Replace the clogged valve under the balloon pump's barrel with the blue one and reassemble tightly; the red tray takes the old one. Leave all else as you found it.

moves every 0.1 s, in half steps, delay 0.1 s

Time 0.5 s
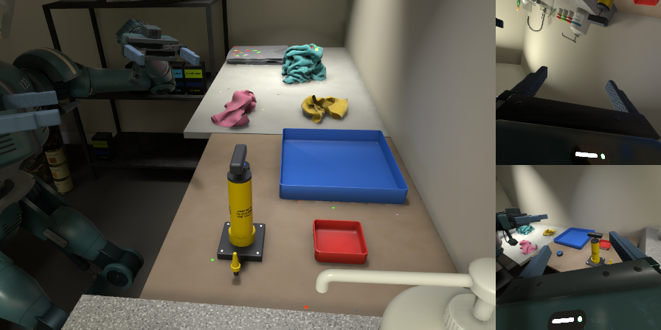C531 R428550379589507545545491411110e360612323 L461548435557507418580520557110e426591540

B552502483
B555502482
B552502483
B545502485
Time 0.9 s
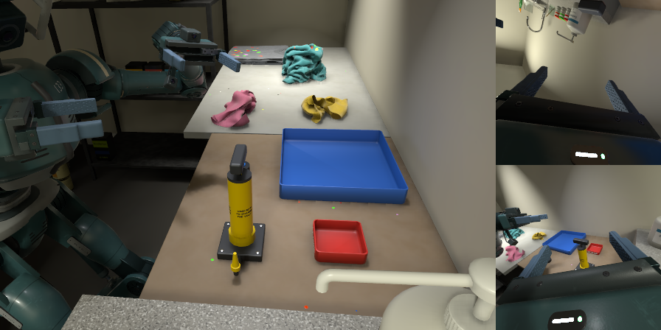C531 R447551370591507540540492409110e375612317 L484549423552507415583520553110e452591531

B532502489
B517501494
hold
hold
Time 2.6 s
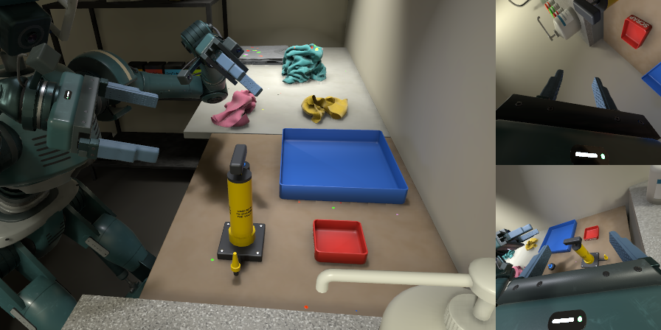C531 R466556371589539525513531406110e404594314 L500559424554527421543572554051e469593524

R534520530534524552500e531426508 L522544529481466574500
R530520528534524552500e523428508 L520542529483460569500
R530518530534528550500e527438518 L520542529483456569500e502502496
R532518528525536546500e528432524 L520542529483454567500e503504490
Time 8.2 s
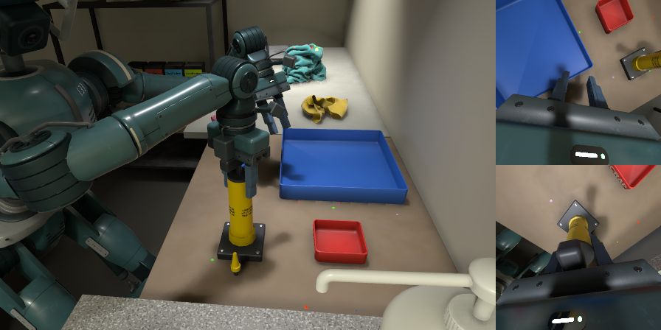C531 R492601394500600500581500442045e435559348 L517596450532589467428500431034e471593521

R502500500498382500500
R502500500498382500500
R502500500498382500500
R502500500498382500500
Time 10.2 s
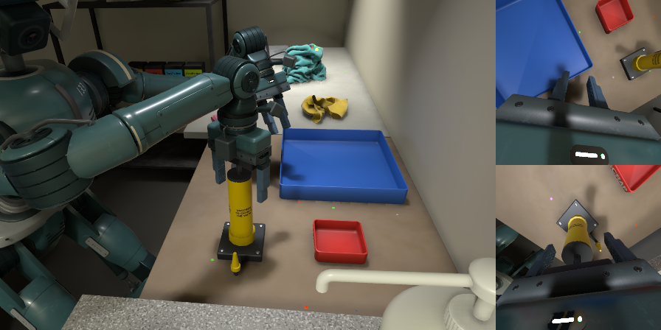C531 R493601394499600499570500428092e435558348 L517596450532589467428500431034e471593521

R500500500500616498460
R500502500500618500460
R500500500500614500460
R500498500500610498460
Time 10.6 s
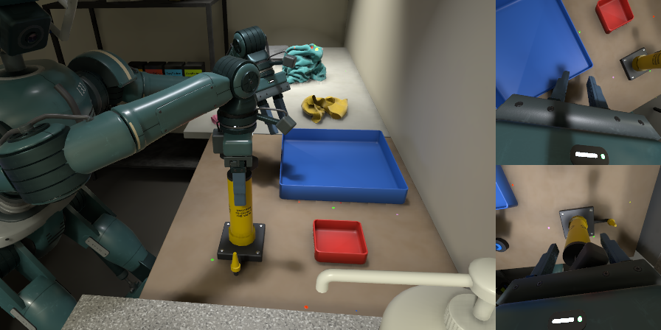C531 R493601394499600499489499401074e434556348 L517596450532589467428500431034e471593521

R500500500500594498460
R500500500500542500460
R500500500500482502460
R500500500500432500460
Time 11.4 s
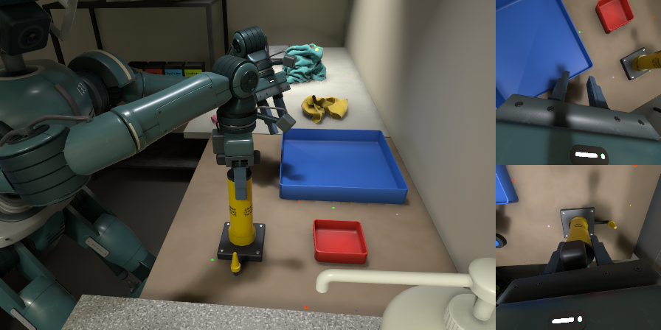C531 R493601394500600500516500401045e434557348 L517596450532589467428500431034e471593521

R500500498498384502500
R500500498498384502500
R502500498498382502500
R502500498500384500500
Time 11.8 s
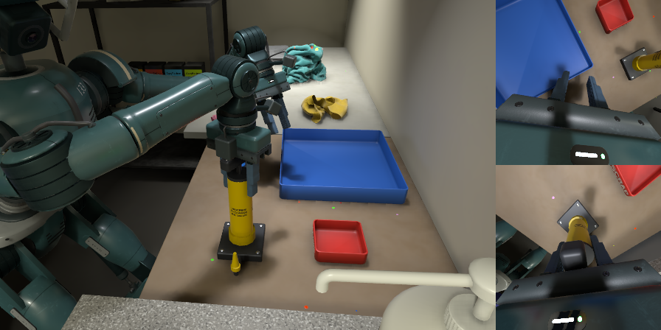C531 R493601394500600500587500451045e435559348 L517596450532589467428500431034e471593521

R502500498500384500500
R502500498500384502500
R502500498500384502500
R504500498498384502500
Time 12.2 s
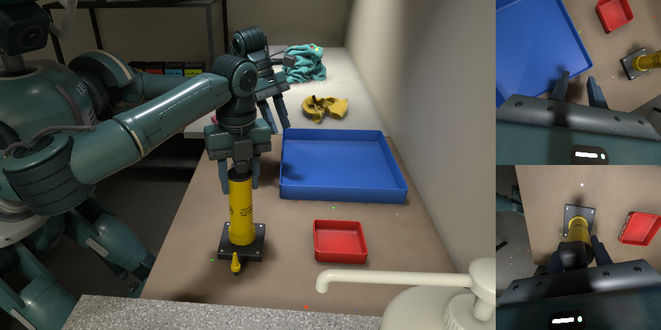C531 R492600394500600500593500537045e435560348 L516596450532589467428500431034e471593521

R504500498498394502500
R504500498498434502500
R504500498498476502500
hold
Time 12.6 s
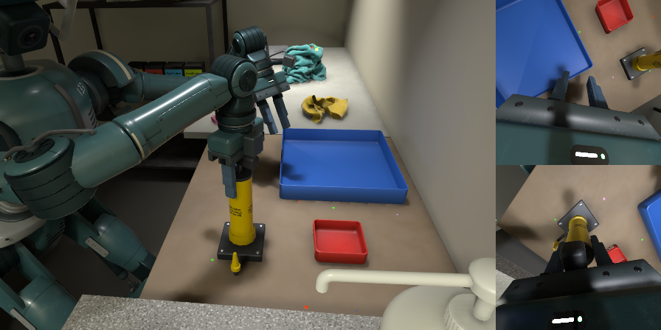C531 R492600394500600500554500584045e435561348 L516596450532589467428500431034e471593521

hold
R502500500500500500500
hold
hold
hold
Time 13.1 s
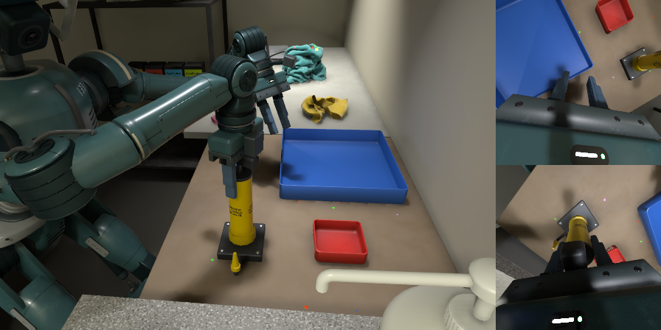C531 R492600394500600500552500585045e435561348 L517596450532589467428500431034e471593521

R500500500500500500500
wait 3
R500500500500504500540
R502500500498516500540
R502500498498530500540
R502500500500558500534
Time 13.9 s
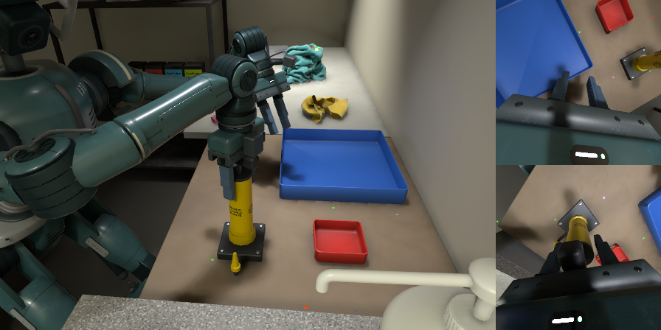C531 R492600394500600499559501581062e436561348 L517596450532589467428500431034e471593521

R502500500500586500500
R500500500500598500500
R498500500500600500500
R500500500500598498500
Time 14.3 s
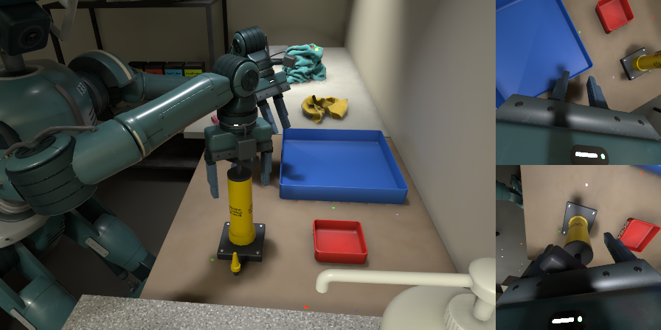C531 R493600394499600499596501529092e436560348 L517596450532589467428500431034e471593521

R500500500500598498500
R500500500500600498500
R500500500500600498500
R500500500502600500500
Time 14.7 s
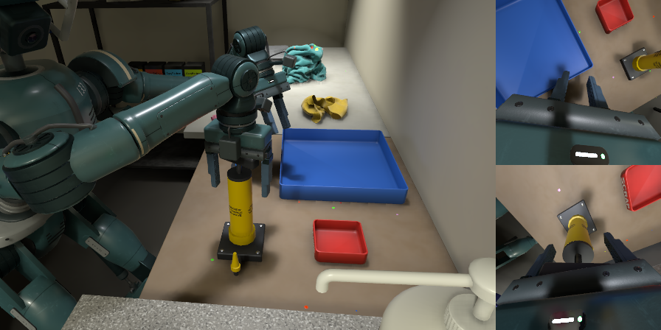C531 R493600394500600499589500455092e435559348 L517596450532589467428500431034e471593521

R500500500502600500500
R500500500500600500500
R500500500500600500500
R500500500500600498500
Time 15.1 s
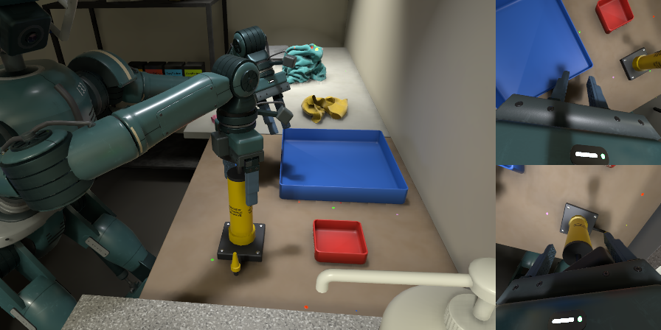C531 R492600394499600500533500405092e435558348 L517596450532589467428500431034e471593521

R500500500498598498460
R500500500500606500460
R500500500500604500460
R500500498500564500460
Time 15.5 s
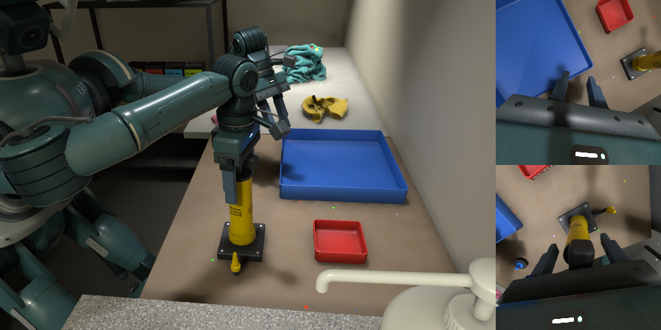C531 R493600394500600499456499410075e435557348 L517596450532589467428500431034e471593521

R500500500500514500460
R500500500500478500460
R500500500500452500460
R500500500500422500460
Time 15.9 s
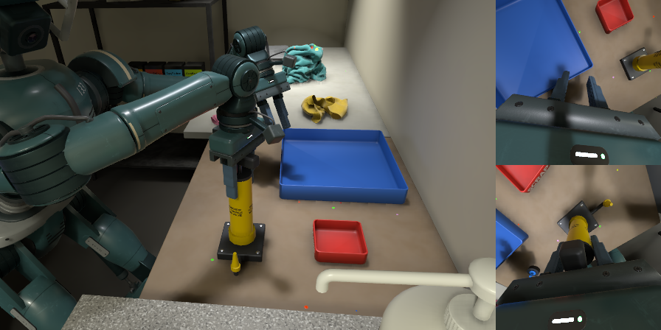C531 R493600394500600499452499412046e434557348 L517596450532589467428500431034e471593521

R500500500500398502490
R500500500500390502490
R500500500500386500490
R500500500500388500500
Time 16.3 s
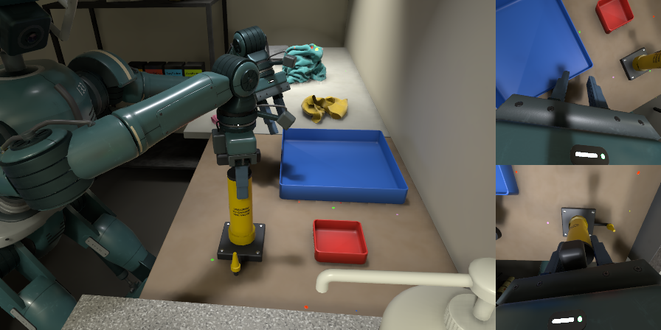C531 R493600394500600499526500403045e435558348 L517596450532589467428500431034e471593521

R500500498500388502500
R500500498500386502500
R500500498500388502500
R500500498498388502500
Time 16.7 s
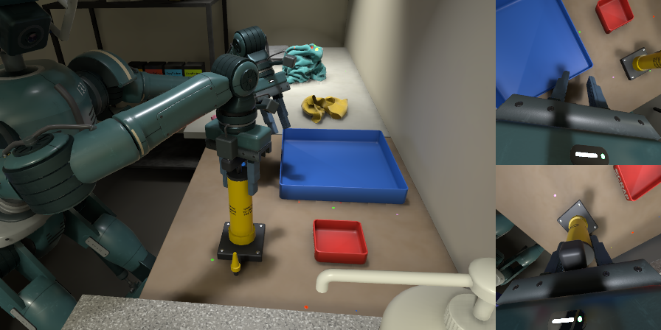C531 R492600394500600500590500457045e435560348 L517596450532589467428500431034e471593521

R500500498498386502500
R500500498500388502500
R502500498500396502500
R502500498498434502500
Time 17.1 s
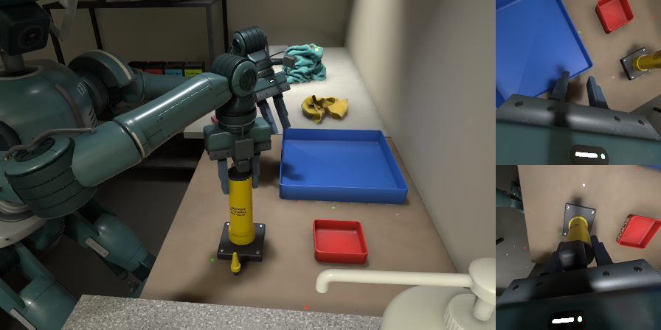C531 R492600394500600500592500540045e435561348 L517596450532589467428500431034e471593521

hold
hold
hold
R500500500500500500500
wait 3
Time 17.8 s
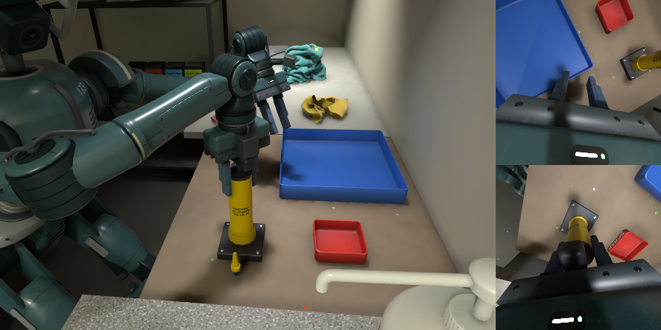C531 R492600394500600500582500557045e436561348 L517596450532589467428500431034e471593521

R502500500500514502540
R502500498500532502540
R502500498500566500540
R500500500500598498532
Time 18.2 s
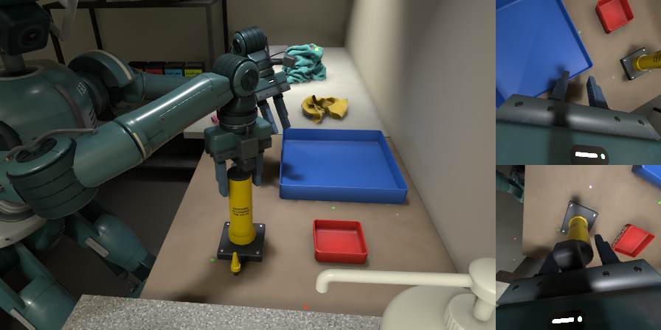C531 R493600394500600500591501542064e436561348 L517596450532589467428500431034e471593521

R500500500500614500500
R500500500500618500500
R500500500500618500500
R498500500500616500500
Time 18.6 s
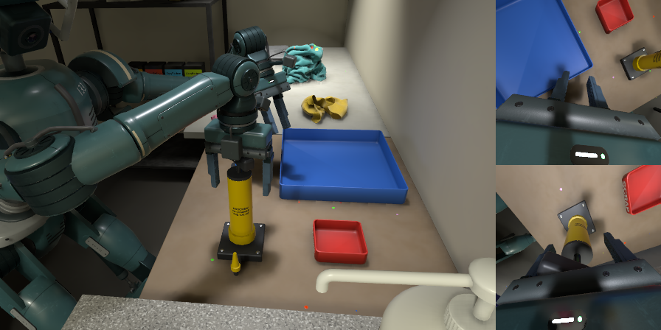C531 R493600394500600499591500458091e435560348 L517596450532589467428500431034e471593521

R500500500500614498500
R500500500500616498500
R500500500500616500500
R500500500500616500460
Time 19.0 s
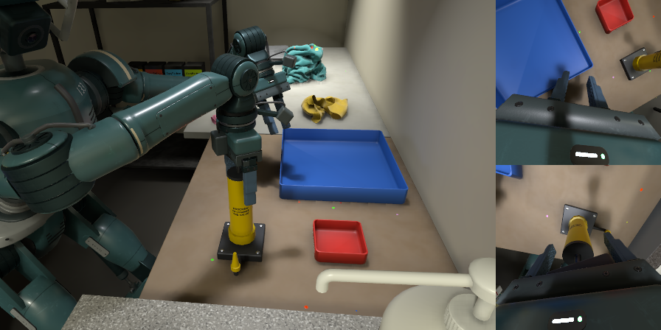C531 R493600394500600500525500403091e435559348 L517596450532589467428500431034e471593521

R500500500500616500460
R500500500500616500460
R500500500500612498460
R500500500500598498460
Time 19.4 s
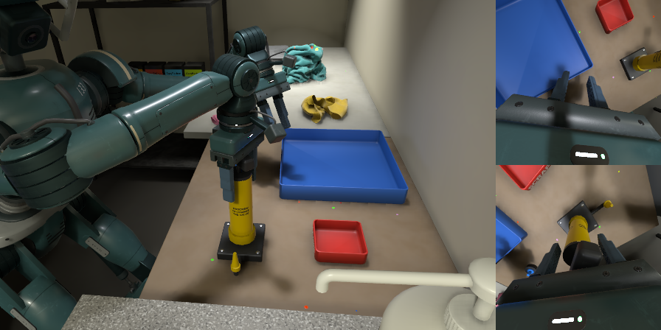C531 R493600394500600500441499419066e435558348 L517596450532589467428500431034e471593521

R500498500500546500460
R500500500500486502460
R500500500500432500460
R500500500500398502490
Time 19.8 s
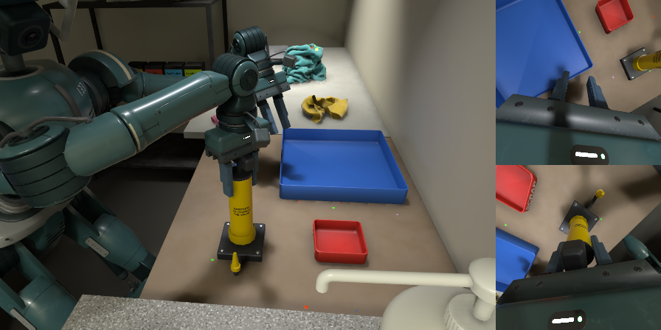C531 R493600394500600500428500430045e434557348 L517596450532589467428500431034e471593521

R500500500498386502490
R500500500498382500490
R500500500498382502500
R500500500498386502500
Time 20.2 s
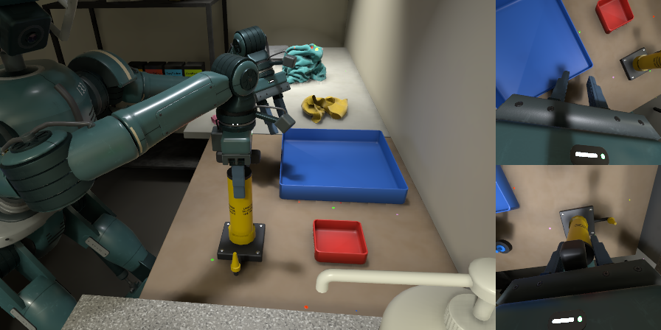C531 R493600394500600500507500400045e435559348 L517596450532589467428500431034e471593521

R500500498498384502500
R500500498498384502500
R500500498498384500500
R500500498498384500500
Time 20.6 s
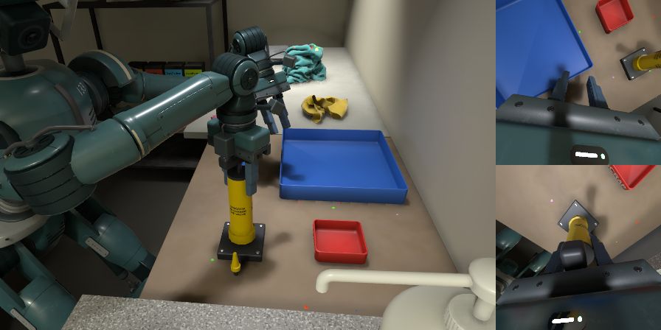C531 R492600394500600500581500442045e435560348 L517596450532589467428500431034e471593521

R500500498498384500500
R500500498498382500500
R502500498498382502500
R502500498498392502500
